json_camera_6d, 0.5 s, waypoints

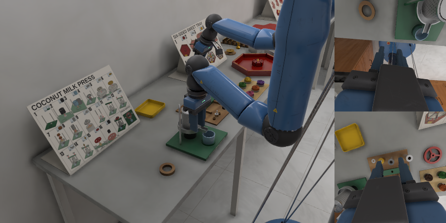R 143 -236 1429, -26 65 71, 63 -45 64, 41. L 107 48 1048, 6 84 53, 67 -43 61, 31. Base. Camera 788, -6 -84 -54
{"right": {"position": [0.143, -0.236, 1.429], "rotation": [-0.735, -0.611, 0.294, 0.627, -0.446, 0.639], "gripper": 0.041}, "left": {"position": [0.107, 0.048, 1.048], "rotation": [-0.740, -0.324, 0.589, 0.670, -0.429, 0.605], "gripper": 0.031}, "base": [0.000, 0.000, 0.000]}

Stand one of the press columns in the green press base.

{"right": {"position": [0.137, -0.235, 1.436], "rotation": [-0.722, -0.632, 0.282, 0.635, -0.443, 0.633], "gripper": 0.041}, "left": {"position": [0.108, 0.048, 1.048], "rotation": [-0.740, -0.324, 0.589, 0.670, -0.430, 0.605], "gripper": 0.031}, "base": [0.000, 0.000, 0.000]}
